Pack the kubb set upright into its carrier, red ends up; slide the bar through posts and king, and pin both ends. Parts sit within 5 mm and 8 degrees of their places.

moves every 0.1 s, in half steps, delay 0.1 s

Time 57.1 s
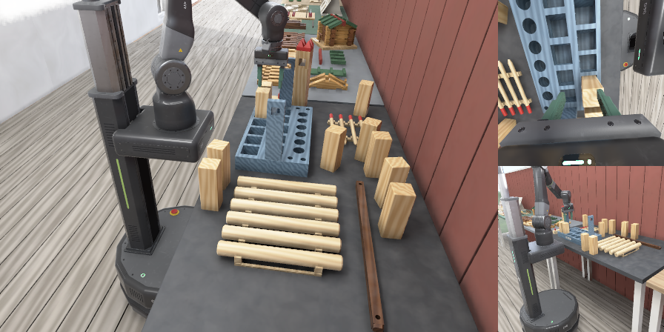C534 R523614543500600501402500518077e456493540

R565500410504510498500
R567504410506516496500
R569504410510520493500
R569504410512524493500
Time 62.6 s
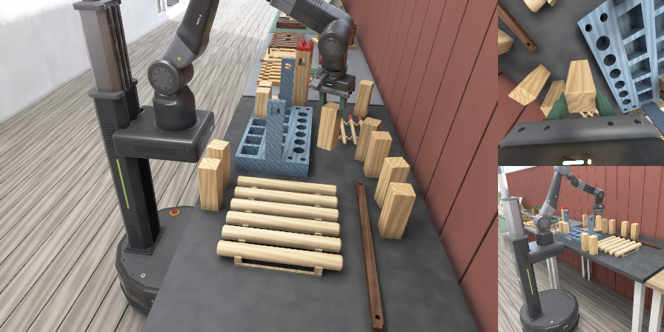C534 R561612501515597521418500557050e484502522

R458492601500482500500
R458498601500480500500
R456500601502478500500
R457500599502478500500
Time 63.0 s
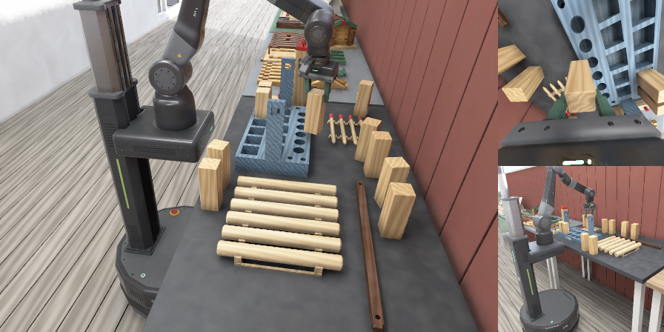C534 R554612520512597522411501546050e475498531

R457496599500478500500
R455494599500480500500
R455494599502480500500
R457494597502480500500
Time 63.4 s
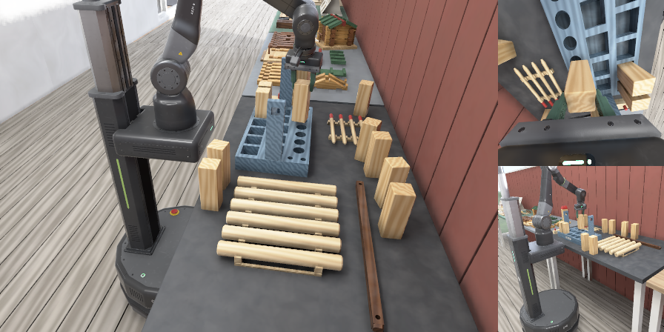C534 R544612541509597524405501532050e467495538

R461496592500482500500
R468500578500486500500
R473504560502490500500
R484508537502494500500
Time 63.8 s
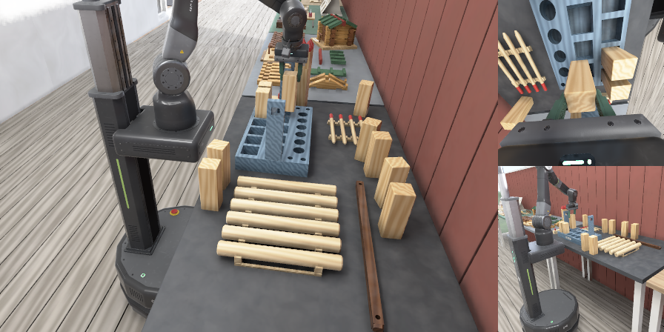C534 R537612559506597525402501520050e463494542

R491510519
hold
R498500500
hold
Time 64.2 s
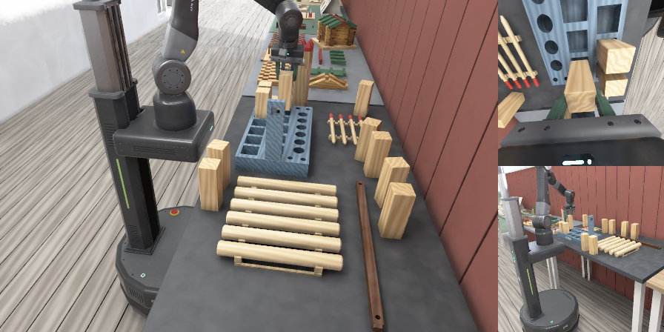C534 R535613563505597525402501518050e463494543

hold
hold
hold
R500498496
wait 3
R498506500
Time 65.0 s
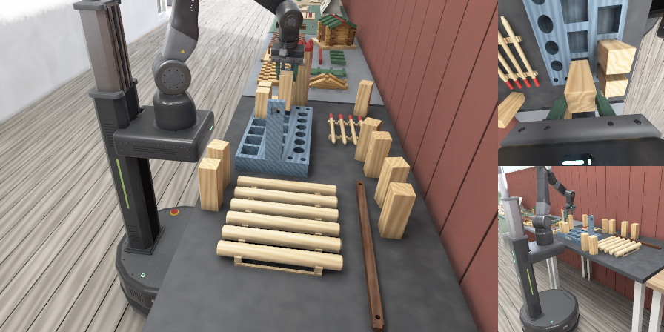C534 R536613563505597525402501518050e463494543

R496514500500500502500
R496516500
R498516498
R498516498
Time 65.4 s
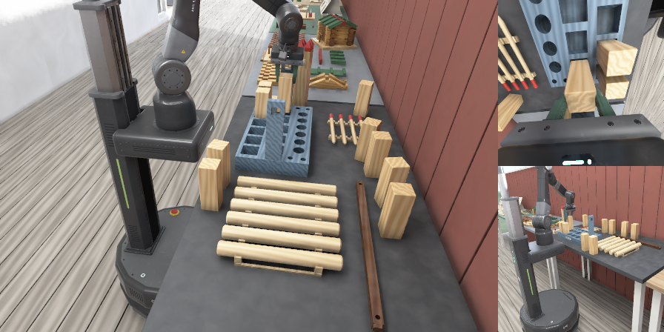C534 R535616563504597525402500518050e466495544

R498520498
R498530500
R498538500
R500534500
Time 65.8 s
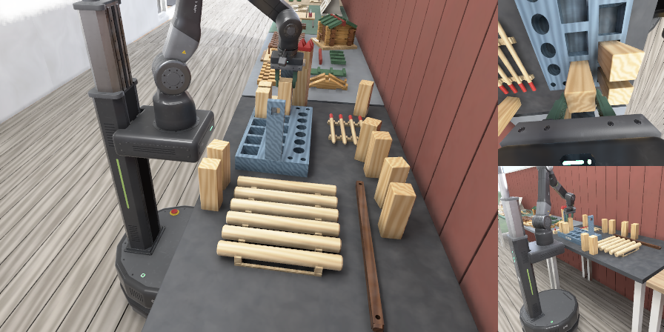C534 R535624563505597525402500518050e471497545

R498524498
R498512498
hold
hold
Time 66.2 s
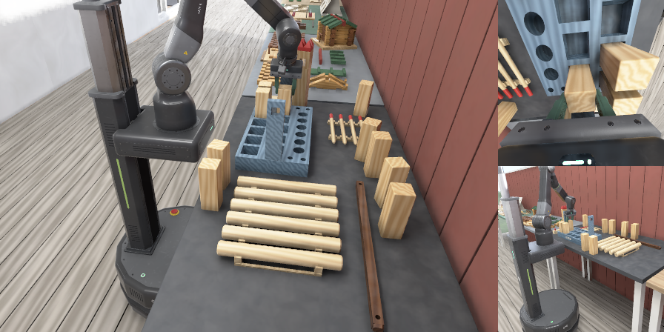C534 R535627563504597525402500518050e474498546

hold
R498498500500498500510
R498498500500498500507
R498498498500500500500
hold
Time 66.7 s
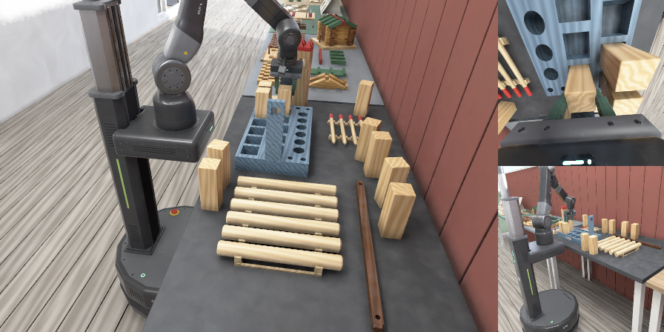C534 R535627563504597525402500518054e474498546

hold
hold
R500494500
R500486500
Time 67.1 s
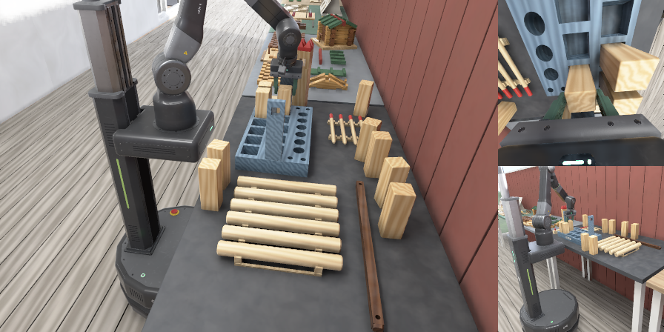C534 R535626563504597525402500518057e473498546

R498472500
R498456500
R504452494
R513460485
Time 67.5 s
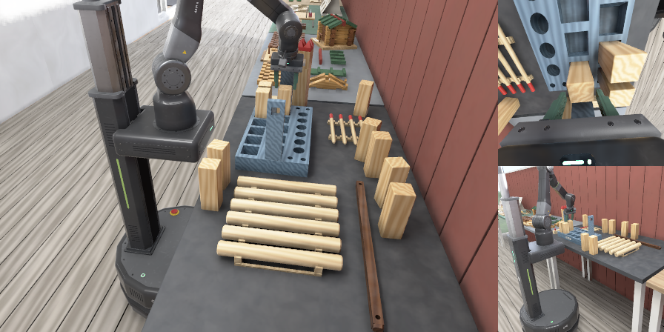C534 R536618562504597525402500518057e468496544

R528472470
R545482453
R559490439500500500519
R568496430
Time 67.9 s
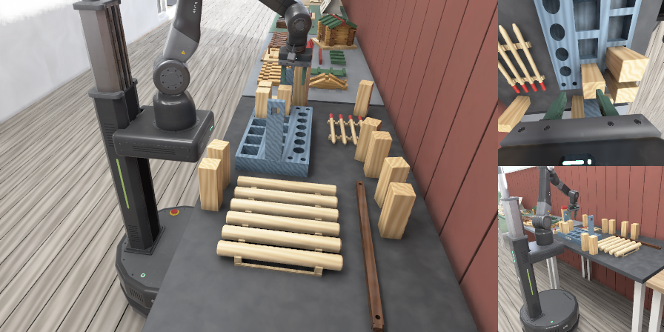C534 R545614554504597525402500518057e472497541

R572500426496506502500
R574502424492512502500
R574504424490518503500
R572504422488520503500
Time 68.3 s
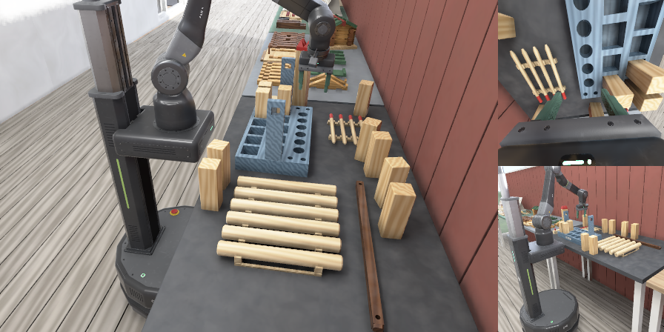C534 R561615537504598521403498526076e485502537

R572504422486520505500
R572504424486520505500
R572504424488522503500
R572504424488522503500
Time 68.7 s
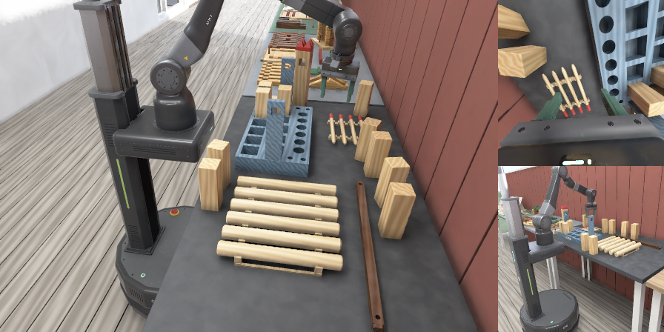C534 R579616518503599510409498542076e498510532

R570504422488520505500
R570504426488520505500
R562502432488518503500
R551502445490512501500
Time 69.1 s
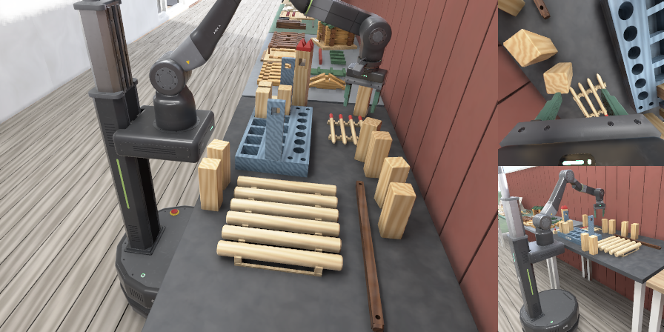C534 R593617503500600502416499554076e510521527

R536502460494508500500
R523500475
R511500485498502500500
R504498494
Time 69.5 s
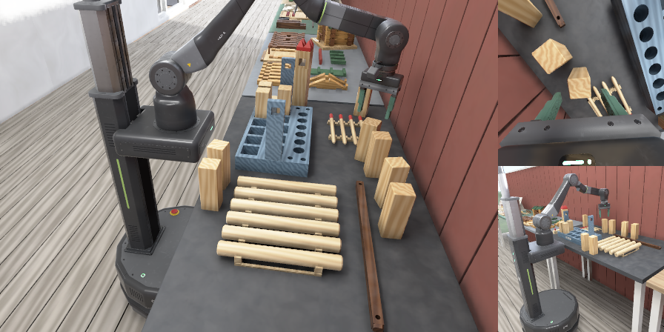C534 R598617498500600500418500557076e515526525

hold
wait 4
R498498502
hold
hold
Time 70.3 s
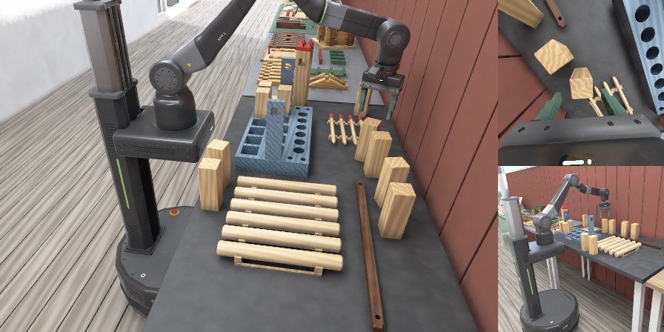C534 R598617498500600500418500557076e516526525

hold
R496504500
R494514500
R496526500502500498500
R498536500
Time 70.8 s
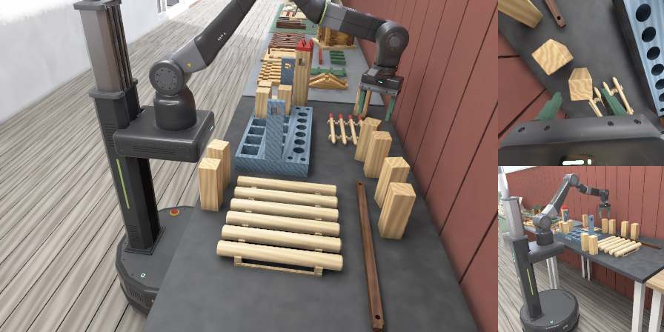C534 R598622498500600500418500557076e516527525

R498542500
R498540500
R496528500
R498516500
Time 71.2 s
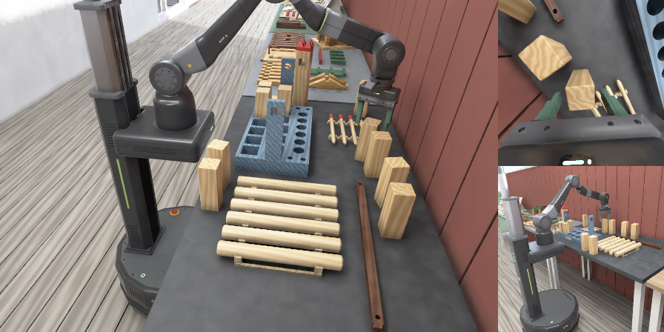C534 R598629498500600501418500557076e518529524

R498508500
hold
hold
R498498500500500500460
R498498500500500500460
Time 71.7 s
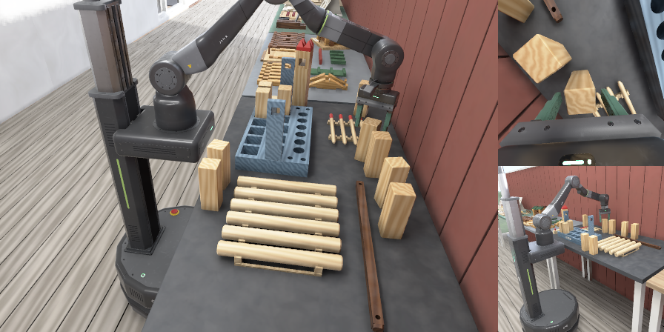C534 R598630498500600501418500557076e519530524

R498498502500500500460
R498498502500500500460
R498498500500500500460
R498498500500500500490
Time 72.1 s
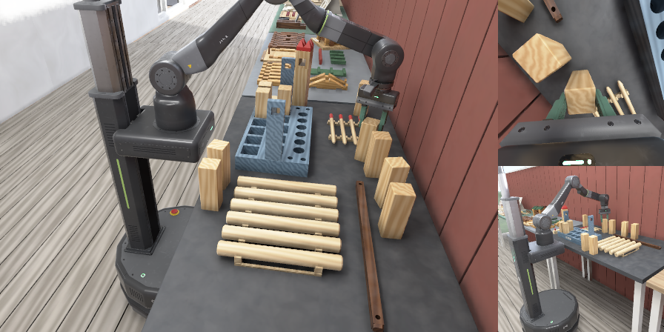C534 R598630498500600501418500557050e519530524

R498498500500500500490
R498498500500500500490
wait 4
R498488500
R498478500
R494460502
R484446505500498500500
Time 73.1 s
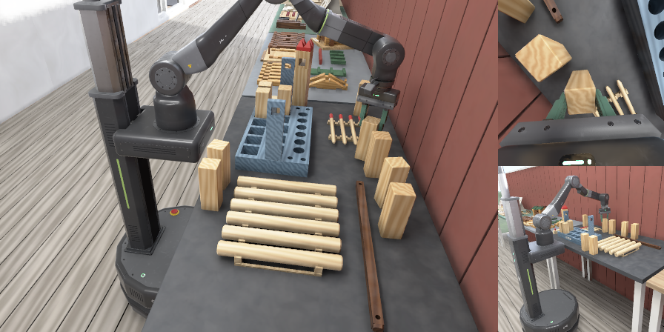C534 R598627498500600501418500557050e517528524

R465440514498494500500
R441444521498492500500
R422456530500490500500
R408468535500488500500
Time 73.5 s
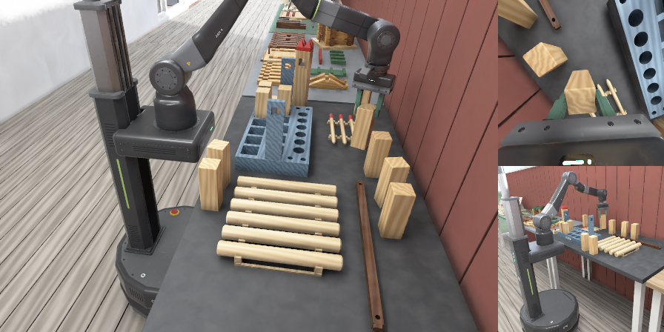C534 R586615503500600500415500552050e506516527

R402480538500486500500
R400486538500486500500
R400492538500486502500
R400494540500486502500
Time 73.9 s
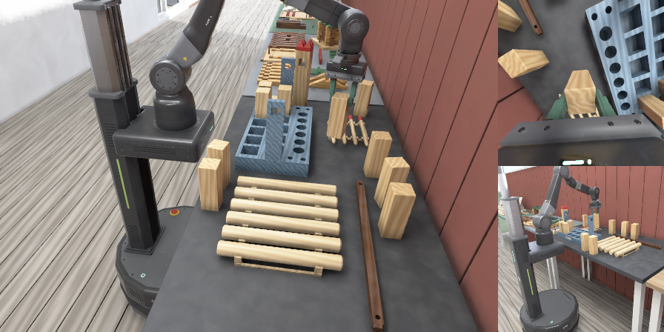C534 R568612510501600500410501544050e489504531

R402496542500484500500
R402494546500484500500
R402492548500486502500
R405492549500486502500
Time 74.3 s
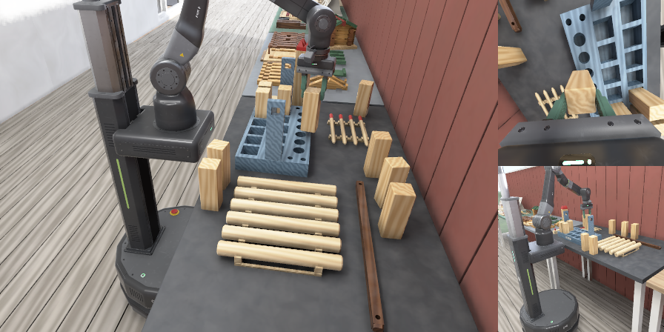C534 R547612519501600500406501534050e472497535

R407492549500486500500
R407492549500486500500
R407496549500488500500
R412500547500488502500
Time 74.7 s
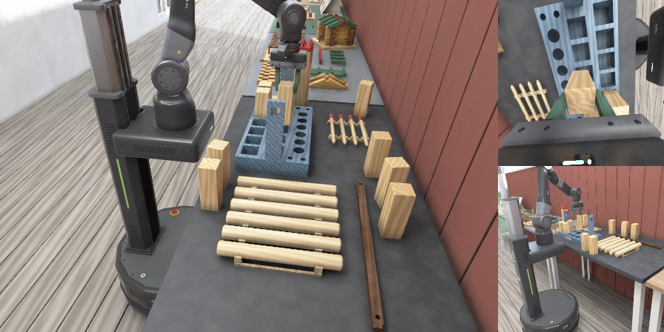C534 R527610530501600499403501524050e454492537

R426506540502490502500
R442510531
R463512520500498500500
R481512511
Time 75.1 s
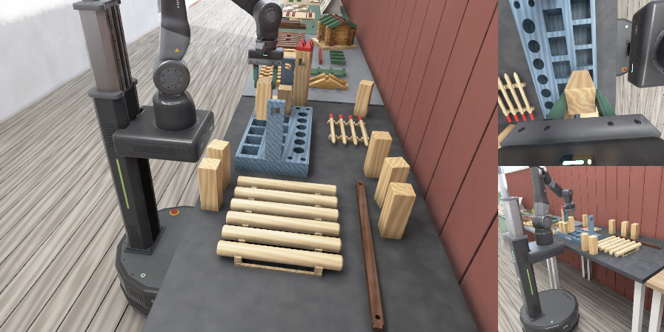C534 R512613538501600499402501518050e444491537

R494508504
hold
R500498500
hold
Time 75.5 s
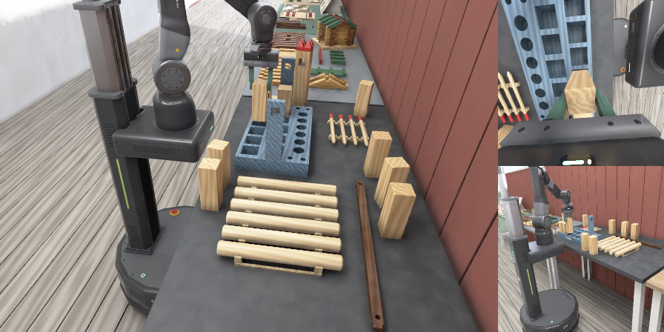C534 R511614539500600499402501518050e444491537

R500500500
R500506500502500500500
R502512500
R500516500502500502500
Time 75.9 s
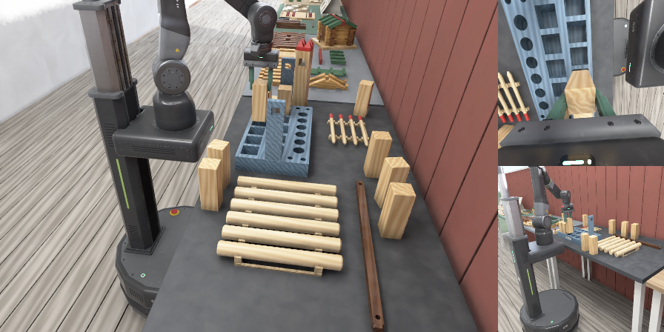C534 R511615539501600500402501518050e446491537

R500516500
R500518500
R500520500
R498530500
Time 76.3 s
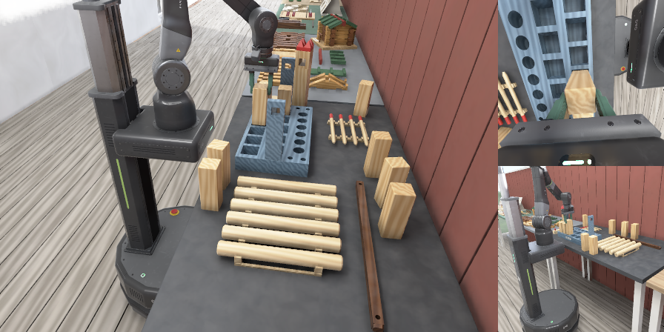C534 R511619539500600501402500518050e450492538

R498538498
R500534498
R500524500
R498512500
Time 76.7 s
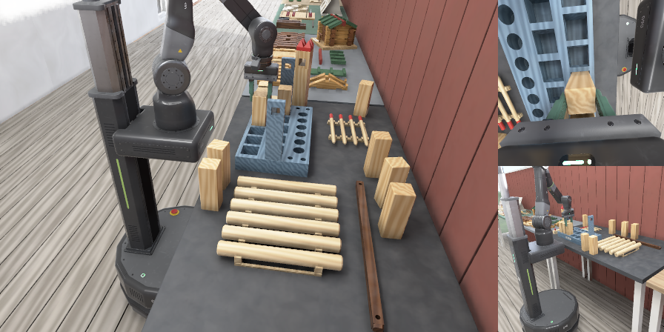C534 R511626539500600501402500518050e457493540

R498504500
hold
hold
hold
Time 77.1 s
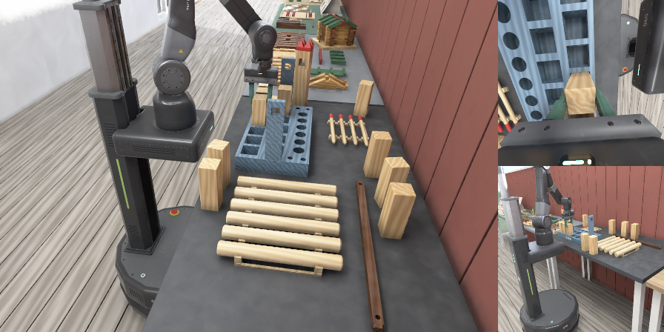C534 R511627539500600501402500518050e458493541

hold
R500498498
hold
hold
R500500500
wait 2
R500498500500500500510
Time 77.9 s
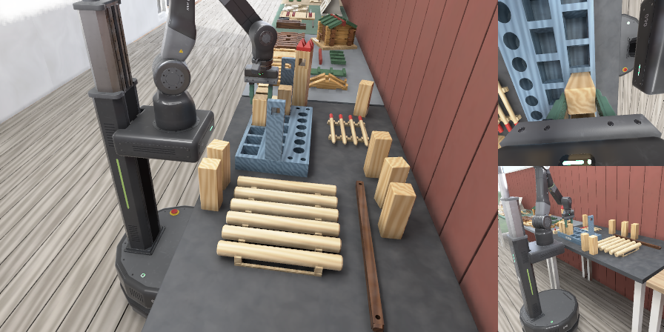C534 R511628539500600501402500518050e459493541

R498498500500500500507
hold
hold
R500500498
hold
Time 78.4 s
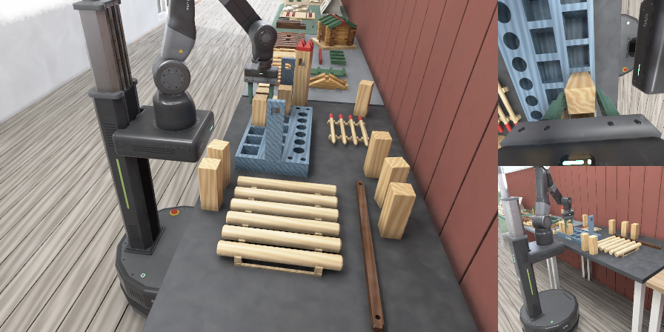C534 R511628539500600501402500518057e458493541

R500494500
R498484500
R498468500
R500448498
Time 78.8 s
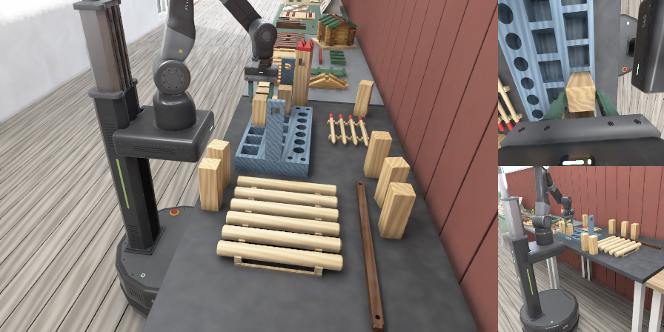C534 R511624539500600501402500518057e455492540

R498430492
R493422480
R488428463500502500519
R483446441
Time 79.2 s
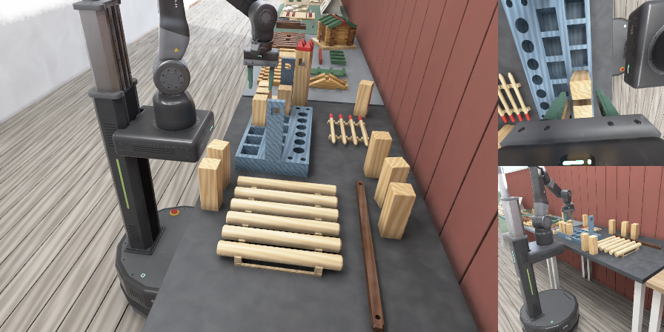C534 R510609535500600501402500518057e439491535

R478468421500500500500
R471490407
R468508398
R468520396498504500500
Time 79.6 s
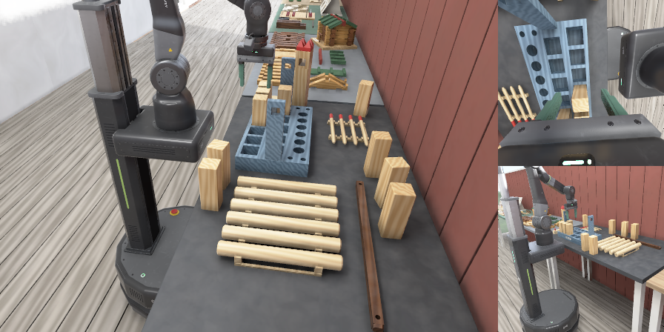C534 R504605516500600502402500518076e433491535

R466520396498506500500
R462514396498508502500
R456504396498510502500
R452494398498510500500
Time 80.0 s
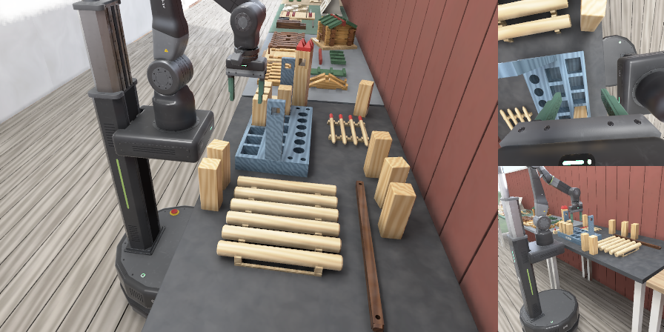C534 R496608494500600502403499524076e438491534

R450490401496510500500
R448492401496510500500
R451502405498510502500
R453516412498508502500
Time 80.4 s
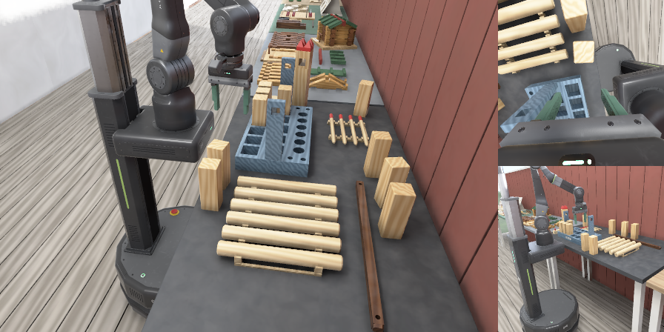C534 R485606473501600501405500531076e441491530

R462532428498508500500
R473546451498506500500
R486548473498504502500
R495538488
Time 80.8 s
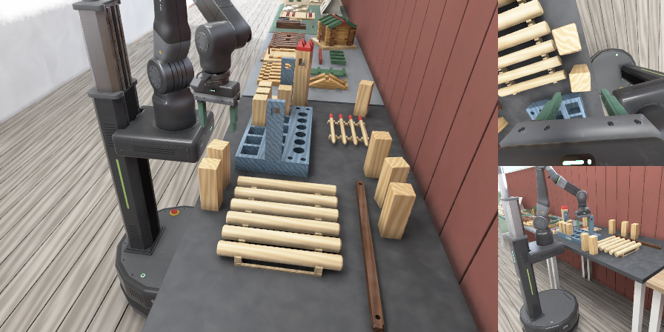C534 R479615461500600501406500535076e448492520

R498522498
R498510502
hold
hold
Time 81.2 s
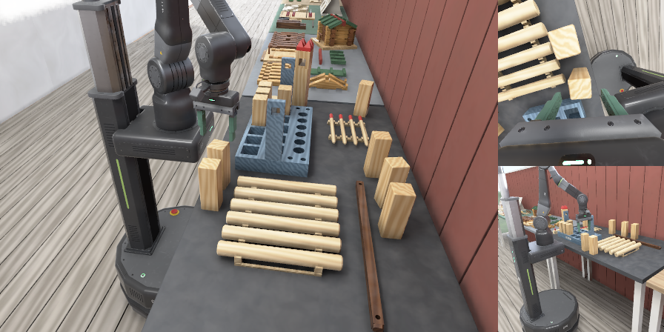C534 R479618461500600500407500536076e450493518

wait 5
R502506502
R502514502
R502526500
R502536500498500498500
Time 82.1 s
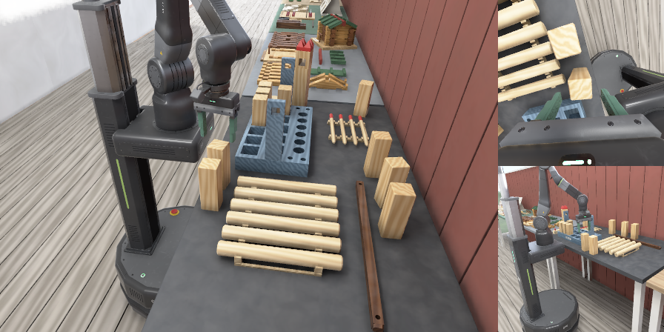C534 R480621461500600500407500536076e452493516

R502540500
R500538502500500500500
R500530502
R500520502
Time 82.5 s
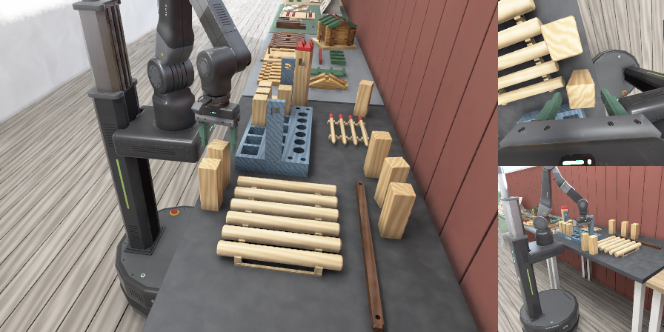C534 R480628461500600500407500536076e457495510

hold
hold
R498498502500500500460
R498500502500500500460
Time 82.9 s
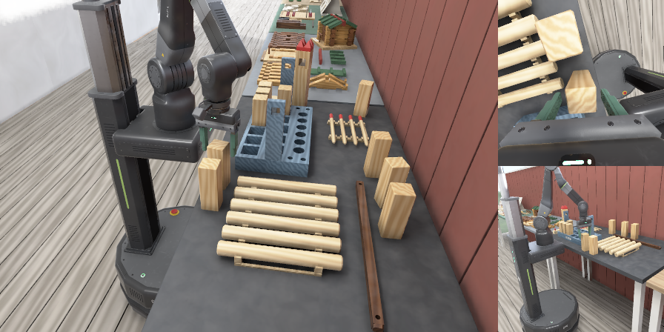C534 R480630461500600500407500535076e458496510

R500500502500500500460
hold
R500498500500500500460
R500498500500500500490
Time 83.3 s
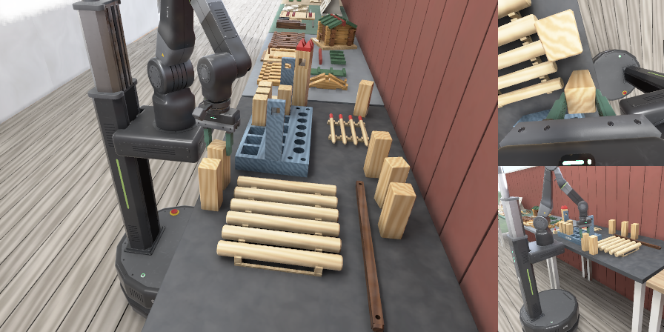C534 R480630461500600500407500535050e458496509

R500498502498500500490
R500498502498500500490
hold
hold
